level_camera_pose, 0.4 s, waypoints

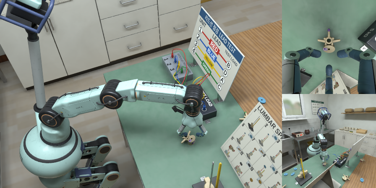R 109 1247 853, -1 100 -1, 91 1 41, 45, tips 0 -30 133, 26 16 132, -26 15 132. Base. Camera 1322, -7 74 66, 100 10 0
R527812463499600499591501541045t500500500i500500500m500500500 B500500500

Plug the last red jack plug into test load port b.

R528827463500600499591500541044t500499500
